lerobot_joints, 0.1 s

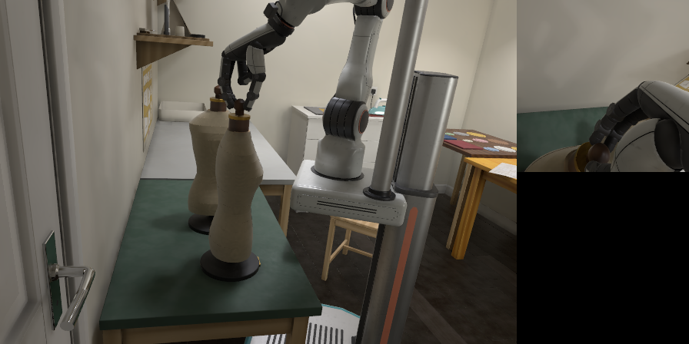R joints -67 -19 119 -66 95 66, 325 286 467, 1 2 -100, 94 -34 0, 22, tips 22 44 176, 35 86 178, 9 88 178, -14 60 80, -31 59 73. Torso joints 584. Base. Camera 86 1209 608, 18 -93 -32, -97 -22 8
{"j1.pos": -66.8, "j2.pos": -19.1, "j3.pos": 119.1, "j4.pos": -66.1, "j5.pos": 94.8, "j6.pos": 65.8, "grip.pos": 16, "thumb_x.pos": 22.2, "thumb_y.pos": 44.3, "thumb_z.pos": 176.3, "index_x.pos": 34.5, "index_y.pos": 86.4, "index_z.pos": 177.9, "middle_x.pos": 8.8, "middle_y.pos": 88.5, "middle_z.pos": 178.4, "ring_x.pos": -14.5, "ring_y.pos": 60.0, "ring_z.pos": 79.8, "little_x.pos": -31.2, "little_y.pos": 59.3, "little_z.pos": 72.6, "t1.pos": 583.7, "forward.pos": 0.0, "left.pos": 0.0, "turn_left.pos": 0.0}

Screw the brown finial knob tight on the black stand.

{"j1.pos": -66.5, "j2.pos": -7.6, "j3.pos": 108.6, "j4.pos": -72.3, "j5.pos": 116.9, "j6.pos": 77.2, "grip.pos": 5, "thumb_x.pos": 23.3, "thumb_y.pos": 61.0, "thumb_z.pos": 171.6, "index_x.pos": 32.7, "index_y.pos": 77.7, "index_z.pos": 175.1, "middle_x.pos": 8.5, "middle_y.pos": 77.1, "middle_z.pos": 174.0, "ring_x.pos": -14.8, "ring_y.pos": 60.4, "ring_z.pos": 79.3, "little_x.pos": -30.6, "little_y.pos": 59.2, "little_z.pos": 72.6, "t1.pos": 583.9, "forward.pos": 0.0, "left.pos": 0.1, "turn_left.pos": 0.0}
